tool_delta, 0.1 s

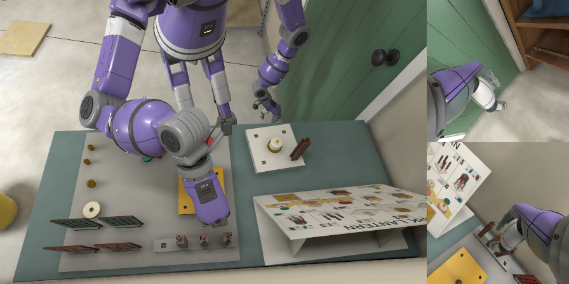R 15 557 120, 1 100 0, 39 0 -92, 19, tips 15 23 124, 15 70 126, 6 44 74, -10 40 66. L 321 1101 722, -8 100 2, -97 -8 24, 40, tips 15 -19 124, 21 -74 125, 4 -74 125, -12 -75 122. Base. Camera 1572, 2 89 46, 100 -2 0

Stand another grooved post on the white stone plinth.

R458511504500499520500t500500500i500500500m500500500r500500500 L500500500500500500501t500500500m500500500r500500500 B500500500
